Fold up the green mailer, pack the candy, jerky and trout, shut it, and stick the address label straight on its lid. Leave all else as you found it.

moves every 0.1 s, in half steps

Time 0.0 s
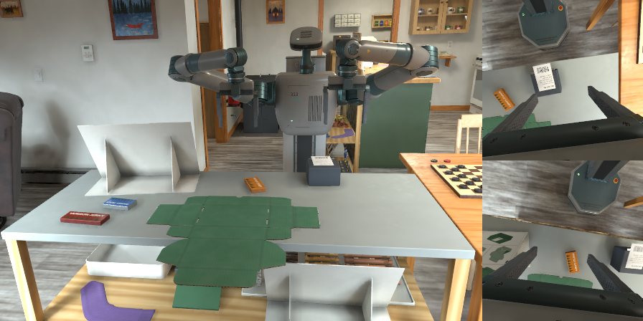C519 R493595630500600500599500485128e434540689 L592590604500600500599500485128e672537630

R501498503 L501498503
hold
L502500501
R502500501e500496496 Le500498496
Re499492495 Le501494494
Re497486494 Le501490494
Re497484494 Le502488492
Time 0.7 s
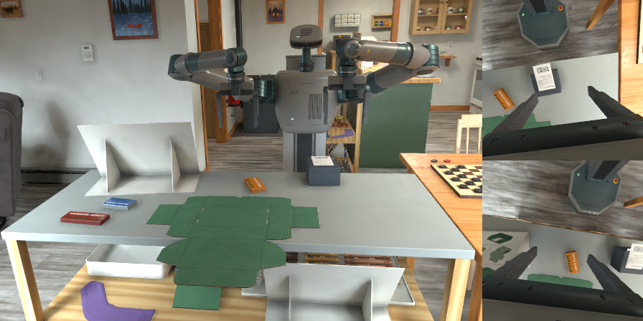C519 R493595630500600500599500485128e433539689 L592590604500600500599500485128e672536630

Re496482495 Le502486492
Re494480494 Le502484492
Re494478494 Le503480490
Re495474493 Le503478490
Re495472493 Le503476490
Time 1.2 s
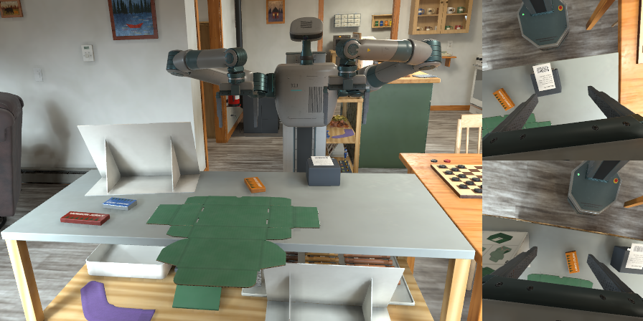C519 R493595630500600500599500485128e432535689 L592590604500600500599500485128e673532628

R502500504e495472493 L502500504e503478490
Re495472493 Le503478490
Re496474491 Le503478490
Re496472491 Le501478489
Re496472491 Le501476489
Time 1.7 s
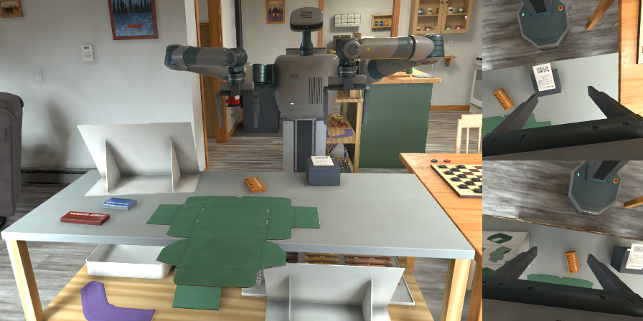C519 R493595630500600500599500485128e431529688 L592590604500600500599500485128e674526626

Re496470491 Le501476489
Re498468492 Le500474491
R501498503e498470492 Le500476491
Re498470492 Le500476491
R501496503e499472490 Le499478493
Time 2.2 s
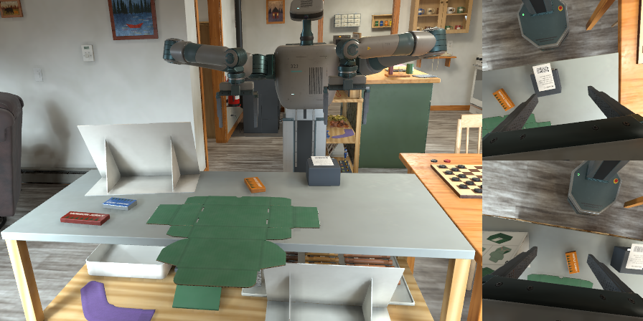C519 R493595630500600500599500485128e430522686 L592590604500600500599500485128e675521625

Re500476491 Le499480493
Re500480491 Le499484495
Re499484493 L501496503e499488495
Le496488495
R502496501
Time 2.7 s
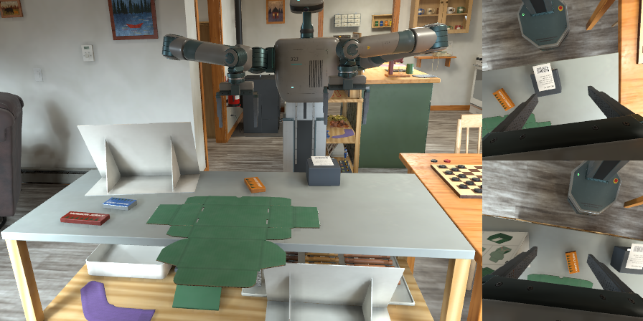C519 R493595630500600500599500485128e429518686 L592590604500600500599500485128e675517624

hold
hold
L502496501
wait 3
B501501501
B508503507
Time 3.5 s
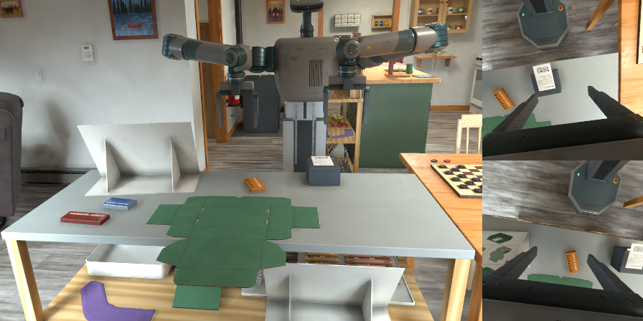C519 R493595630500600500599500485128e430517685 L593590604500600500599500485128e675516624

B519507517
B529512527
R507502492 B537517535
B543520540
B546521543
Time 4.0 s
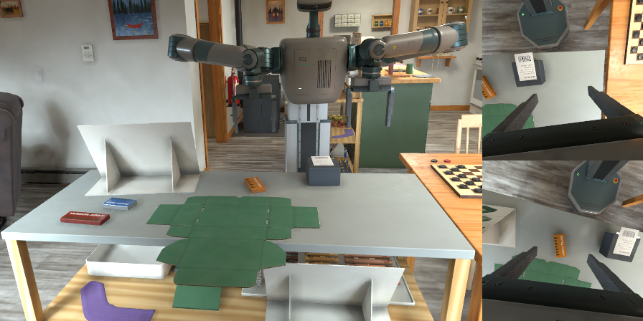C519 R512595603500600500600500496128e443517652 L613590588500600500600500496128e693516617

B544520542
B540517538
B533514531
B523510522
B512505512
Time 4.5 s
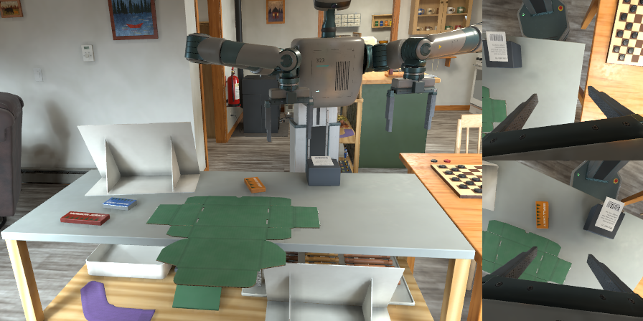C519 R538595575500600501600500509128e462517615 L640590573500600501600500509128e716516612

hold
hold
hold
hold
hold
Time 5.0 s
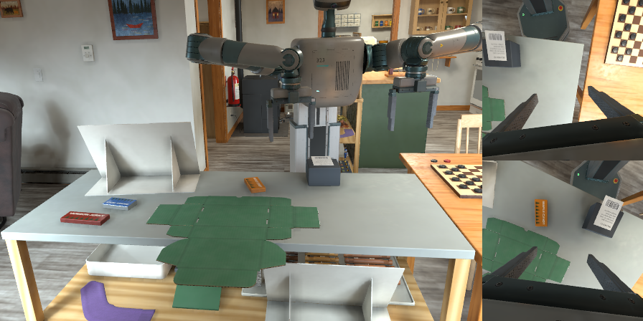C519 R538595575500600500600500510128e463517613 L641589574500600500600500510128e716516612

hold
hold
hold
hold
hold
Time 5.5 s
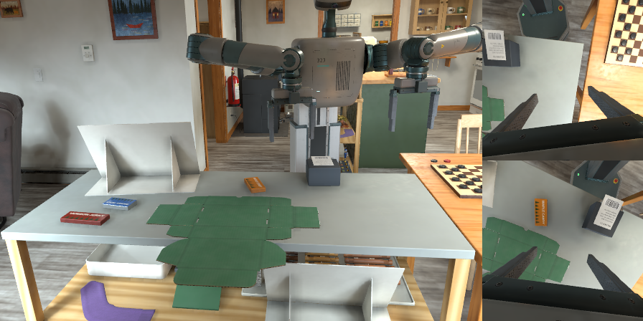C519 R538595574500600500600500510128e463517613 L641590573500600500600500510128e716516612

hold
hold
R497500501500502500488
R482508492500512500500
R464518482500526500474 L498500503500498500496
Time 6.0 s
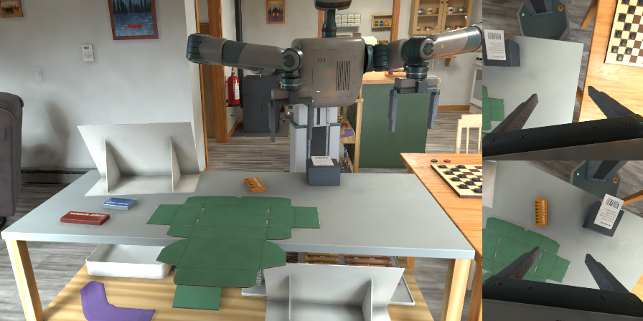C519 R538595574500600500600500508116e463518613 L641590573500600500600500510128e716516612

R447528472499538497500 L495502504
R437534464499544497485 L494504503500498500492
R431536460499548497500 L491506504500498500500
R431538460501548498484 L491506504500496500494
R431536460501550498500e480518519 L490508506500496500500
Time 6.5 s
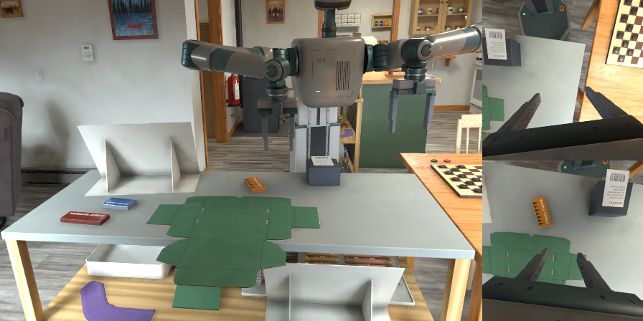C519 R525602566502600501597498478071e457523618 L639591574500600500599500511114e715517611

R432536461500550500484 L488508505500494500493
R432536461498550499500 L485510505500494500500
R432536461498548499491 L485512505499494502493
R430536462499548497500 L484512504499494502500
R430536462501548498500 L483512506500492500493
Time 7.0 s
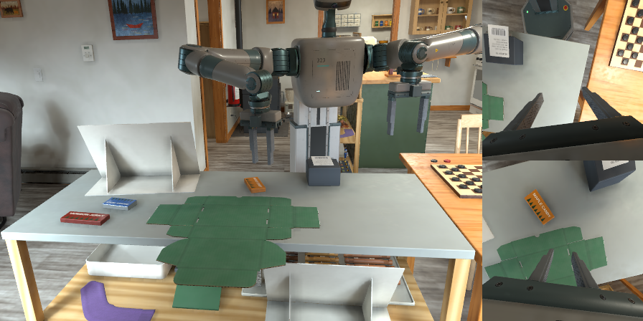C519 R511610558504600500584497445046e453527621 L636593574500600500599500516100e713518610

R432536461501548498500 L483512506500492500500
R432536461501548498500 L483514506500492500492
R432538461500550500500 L485514505500494500500
R431536460500550500497e503516495 L484514507500494500492
R432536461501550498500e507516488 L483512506500494500500
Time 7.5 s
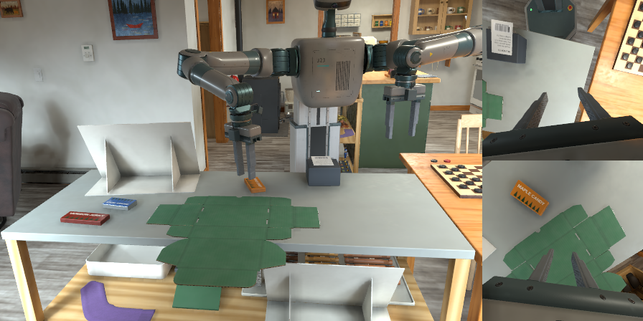C519 R496619549505600500559497420044e452531622 L632597575500600501598500521077e710519608

R431536460501548498500e509512489 L483512506499494502491
R433536460501548498500e513520482 L484512504499492502500
R432536461501548498500e514524480 L485514505500492500492
R433534460501548498500e516524479 L484512504500492500500
R432536461501550498500e519524474 L483512506500494500490
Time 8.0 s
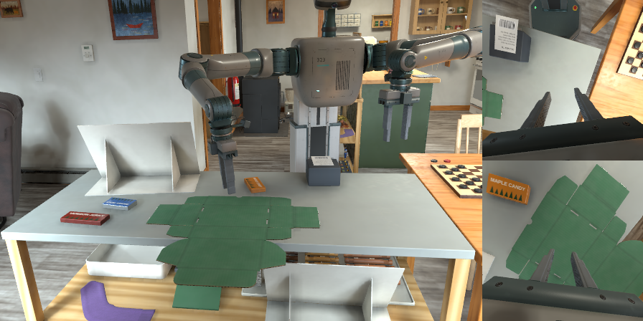C519 R483626541507600500532498405043e454535620 L629599575500600500597500525060e707520606

R431536460501550498500 L483514506500494500500
R432534461501550498500 L483512506500494500491
R436538463501548498500 L484514507500492500500
R443540467502544501500 L484512507499492502490
R457544478502532501500 L483512506499492502500
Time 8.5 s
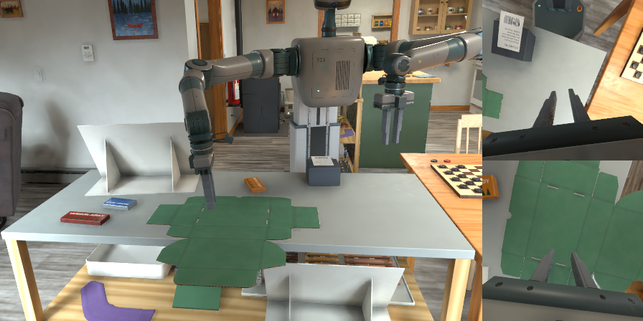C519 R468635532509600499494500400043e459541614 L625602576500600501595500531031e704522604

R476542486 L483512506500494500489
R487544495 L483514506500494500500
R497544498 L484512507500494500490
R499542502 L484512507500492500500
R506538501 L483512506500492500500
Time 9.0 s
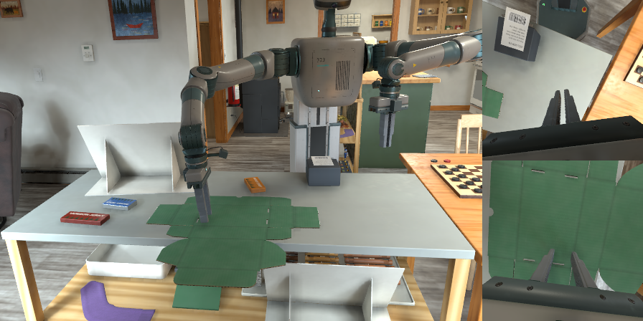C519 R464645530509600499486501401043e462547611 L621605577500600501594500535010e701523602

R523526499498500499500 L483514506
R546512496499500495500 L483514506499494502490
R575512494499500490500 L482514503499494502500
R596512490498500487500 L483514502500492500500
R609512491497498485500e518504485 L483514502500492500500
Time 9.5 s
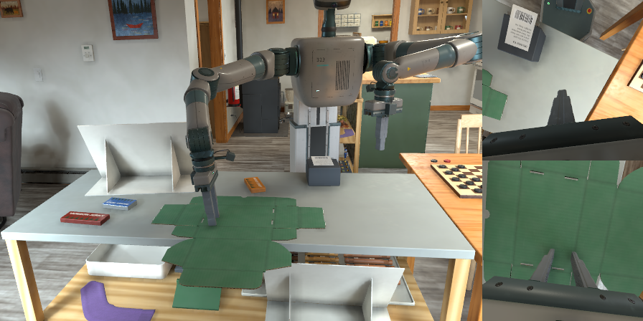C519 R472646529511599498485500401043e464548610 L617608578500600500592500540000e698525600

R613512491497498485500 L484514504500492500500
R614512494498500483500 L484512504500494500500e483506493
R616512495498500483500 L484512504500494500500e479500493
R615512496498500483500 L484512504500494500500e477502492
R498498499500500500500 L503498502500500500500e500502500
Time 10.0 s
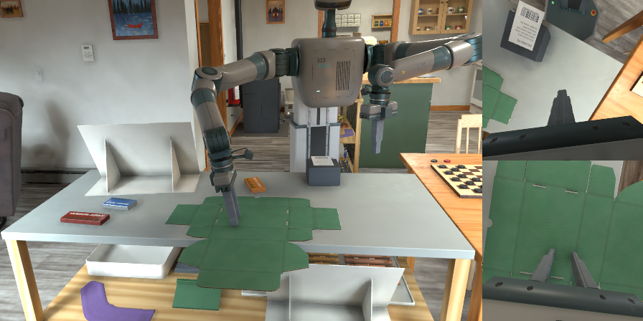C519 R488646527517599498486500401043e466547607 L614611579500600501590500544000e694526599

R499498502500500500500 Le508506502
R500498500
L506496501
hold
R501498503499500502500
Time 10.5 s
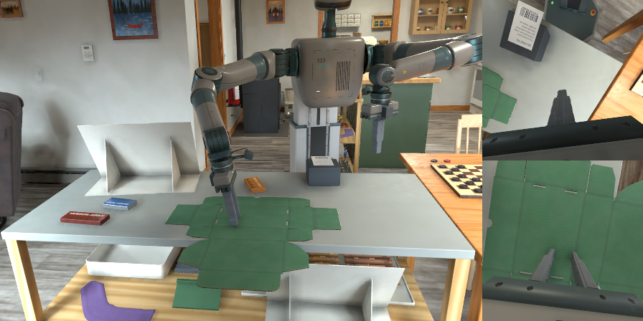C519 R488646527517599498486500401042e466547607 L614611578500600501590500543000e695526599

R501498503502502513500
R501496503504502525500 L499500502
R501494503506502538500 L496502502
R503492502506502542500 L494502503500498500500
R502490501507502548500 L490504506500496500500
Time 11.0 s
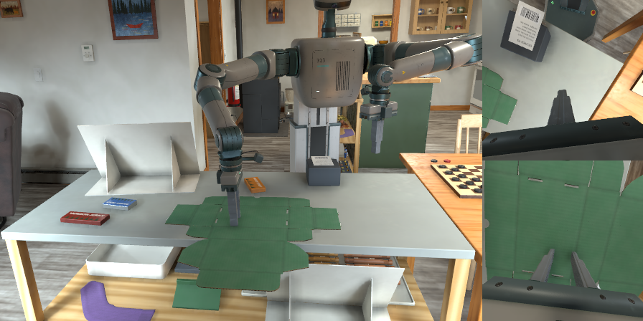C519 R487646527500600500485500401043e470543603 L613611578500600501590500543000e694526599

R501492503507502548500 L487504506
R501498503507500548500 L482506508499494502500
R503506502506500542500 L479508509499494502500
R516506500504500530500e557522465 L476510509500492500500
R531504499502500517500 L474510508500492500500
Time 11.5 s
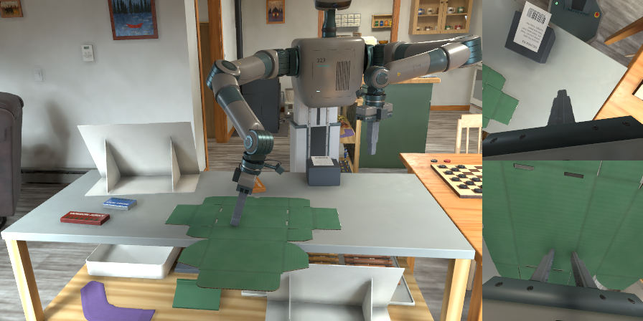C519 R488646527469595505484500401043e483541595 L610613580500600501588500547000e691527597

R547506499 L474510506500492500500
R559506497 L473510507500492500500
R566506496 L474510508497494501500
R572506495 L474510508497494501500
R571506497 L474510508499494502500
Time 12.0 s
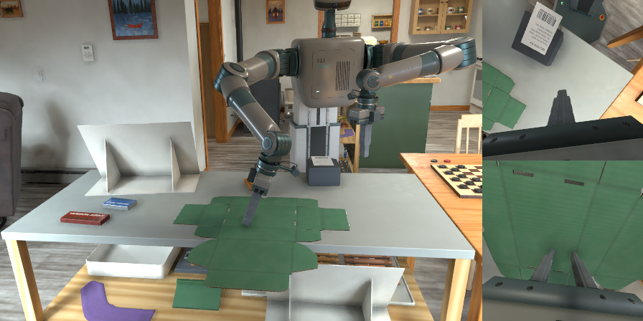C519 R498646526465594505484500401043e489543591 L604615581500600500586500552000e686529596

R570506498 L473510507500492500500
R568506497 L474510508500492500500
R569506500 L475510507500492500500
R572506499 L478510506
R571506501 L484508504500494500500
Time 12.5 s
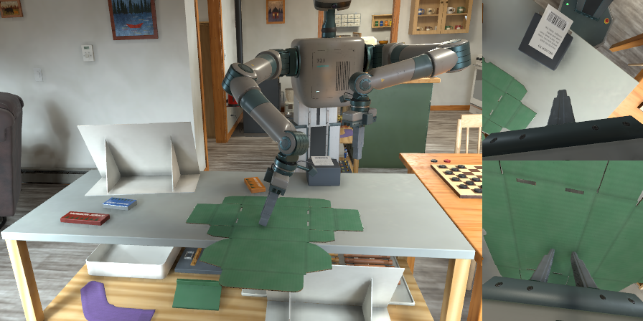C519 R510646525466594505484500401043e497544588 L598617582500600500583500556000e680531594

R572506502 L486506504
R570506503501498498500 L488504505499496502500
R570506503
R570506503 L495500504
R571506504
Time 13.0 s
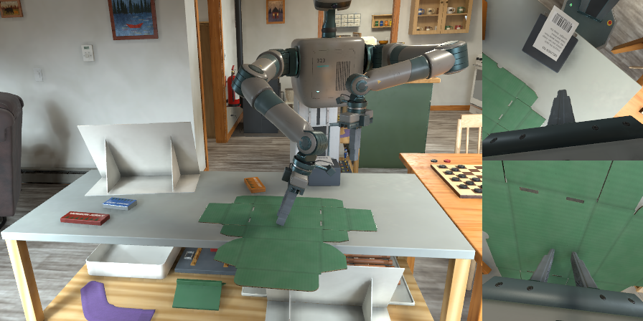C519 R524646524466594505485500401043e505544585 L596618583500600500581500558000e678532594

R570506506
R570506506
R569506507
R569506507
R570506510
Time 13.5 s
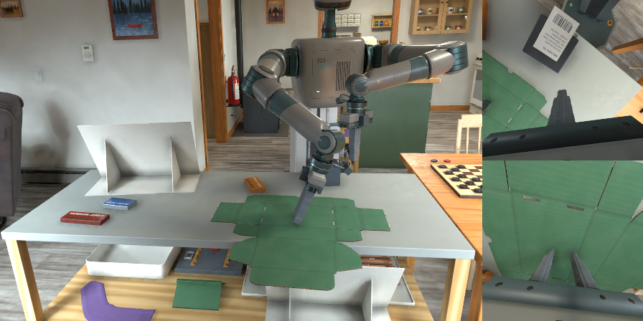C519 R537646525465594505485500401043e513545583 L596618583500600500581500558000e678532594

R570506510
R570504510
R569504512499498497500
R569504512
R567504511
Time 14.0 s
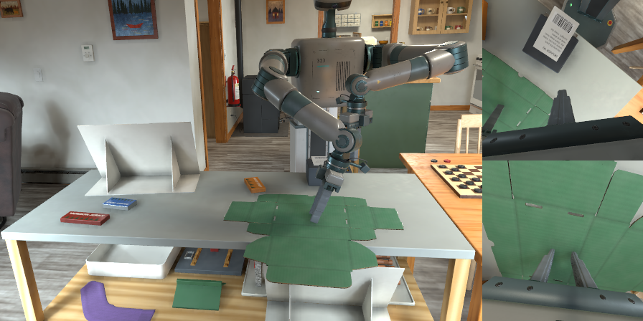C519 R550646526466594505485500401042e522546581 L596618583500600500581500558000e678532594

R567504511e557506493
R567504511e556508495
R566504513
R567504515
R565504514
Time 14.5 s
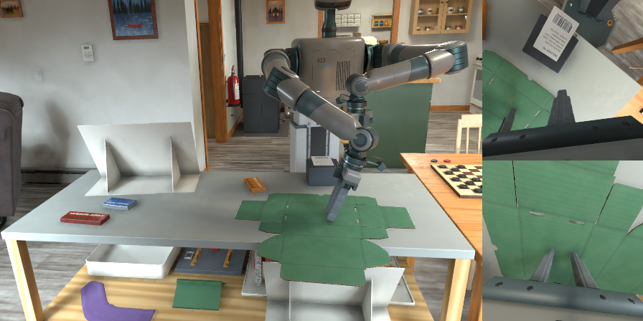C519 R563646528466594505486500401043e531546580 L596618583500600500581500558000e678532594

R560504511
R553504512
R536504509
hold
hold
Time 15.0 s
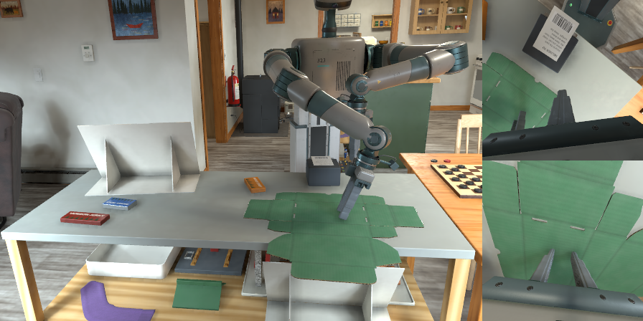C519 R572646529466594505486500401043e538547580 L596618583500600500581500558000e678532594

hold
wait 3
L501498503
hold
hold
R497492501498506487500 L499502502
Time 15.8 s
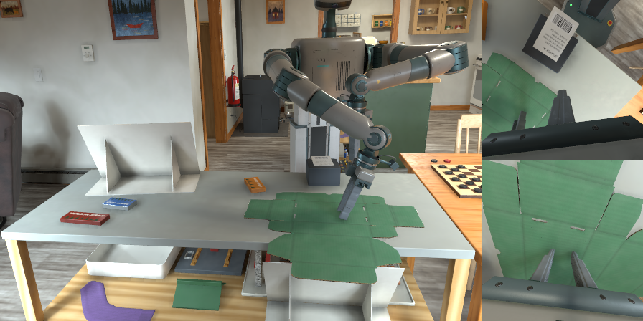C519 R572646529466594505486500401043e538547580 L596618583500600500581500558000e678532594

R492480498496512475500 L497506501
R484476496493514464500 L494512499
R480476495493510457500 L487518499
R479484497490504453500 L481526496500502500500e475514495
R479488497491502451500 L478534494e469522494
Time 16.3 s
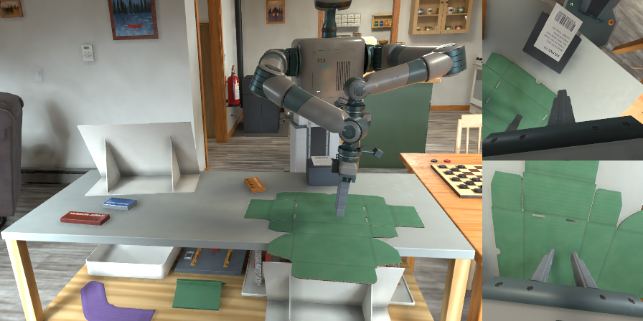C519 R569642528493600501479500402043e518544582 L594622582500600500582500558000e676533593

R480492495489500450500 L476538493500504500500
R480494495489500450500 L476540493
R480494495489500450500 L477542492498504499500
R481494496491500451500 L476542493
R481494496491500451500 L477540492500504500500
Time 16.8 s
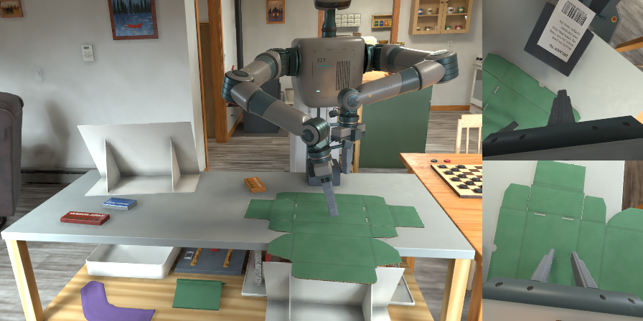C519 R565642527527596495479500402043e494549590 L588631580500600500583500556000e670539592

R481496496490500453500 L476540493
R485502498489500455500 L481536494499502502500
R489512499491502460500 L484528496
R496522500493502468500 L488520498
R502528501494502478500 L494514499500502500500
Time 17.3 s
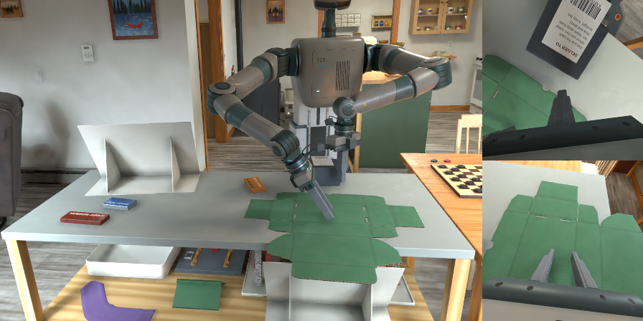C519 R562644526553584489479500402043e479560599 L584637579500600500584500555000e665544592

R503524502
R505512503497500494500 L500502500
R505512503
hold
hold
hold
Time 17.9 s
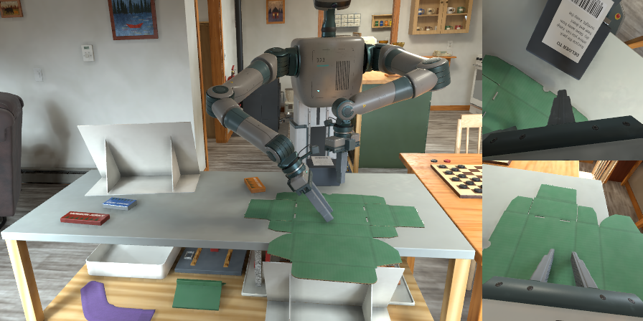C519 R562645526557581487479500402043e478563602 L584638578500600500584500554000e664545592

R506516506 L503522502
R505520507 L505542503
R507522508 L506556501e492534502
L504550498
L500534491
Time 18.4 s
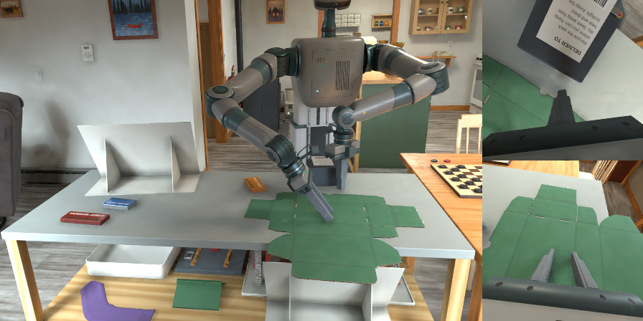C519 R562645526557581487479499402043e478564602 L584646578500600500584500554000e663550592

L497518485
L497506477
L496500475
L497490477
R507522508 L499478486
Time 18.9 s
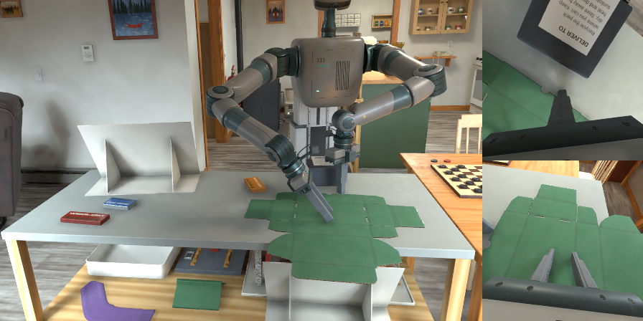C519 R562645526557581487479499402043e478564602 L584647576500600501584499554000e662552592

L499464486
L498454483
L497448477
L495444469
L491440456e492462498
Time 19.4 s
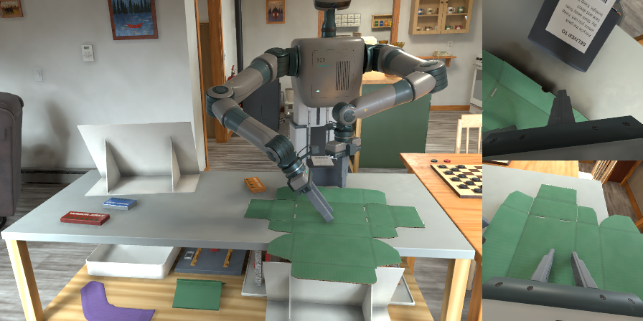C519 R562645526557581487478499402042e478564602 L584640573501600502584498554000e662547592

L487444442496498502500
L486458432496490507500
L485476429498480512500
L488494433501472519500
R507522508503498502503 L490506441502466524500
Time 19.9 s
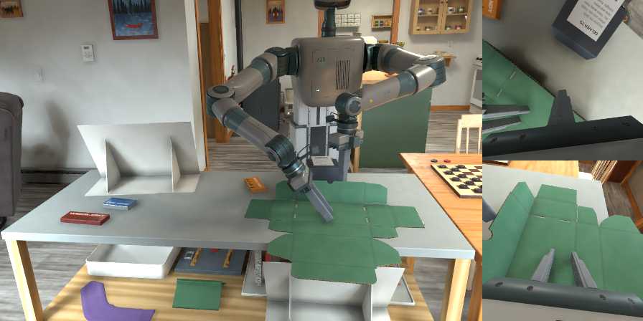C519 R562645526557581487478499402042e478564602 L581631562496600502579502561000e660544592

R507522508502498504503 L492506449503464527500
L495506456505464528500
L496506459505464528500
L497510457506462529500
L496512459506462529500e533538507
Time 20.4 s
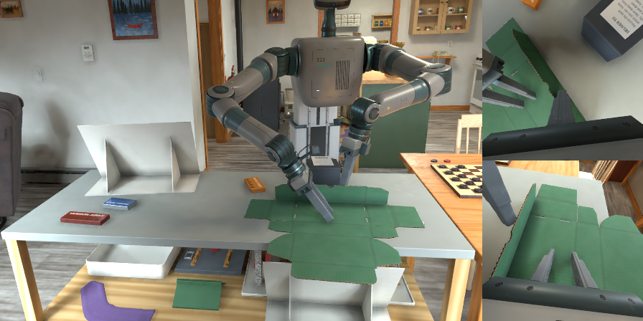C519 R562645526557581487479499402043e478563601 L578633553476597503560513579000e668551593

L498516460509464528500e532536509
L497520464510466527500e526542510
L498524467509470524500
L500530472506478517500
R505518507 L499532477
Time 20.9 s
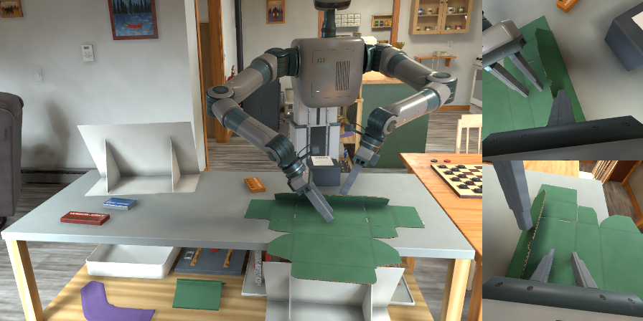C519 R562645526557581487479499402043e478564601 L577636546458591502538516591000e673559595

R500496504 L502528485
R495470497502500501500
R488442484503502499500e497466494
R482420467502508497507
R483432465508518491500
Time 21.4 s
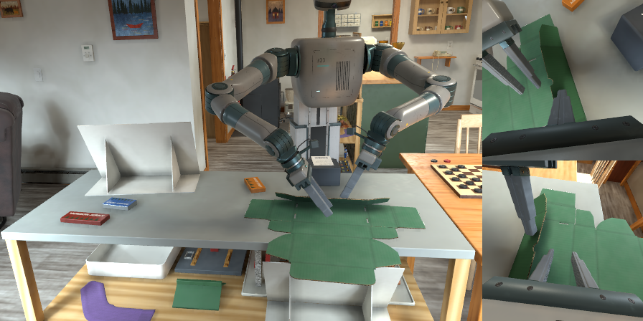C519 R561638524557581487478500403051e477559601 L577638544456590501536517592000e673561595

R486456464511528485507
R490476462514534480500
R492486458515538478507
R493492457515540478500
R494494455515540478506
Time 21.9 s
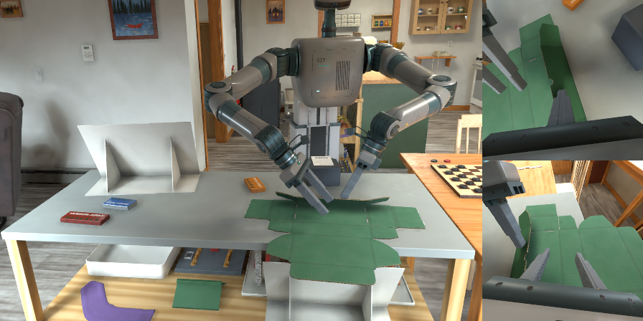C519 R558632516563575481457514411065e476560602 L577638544456590500536517592000e673561595

R495494453515540478500
R492494454515540478506
R492494454515540478500
R492494454515540478507
R494494455515538478500
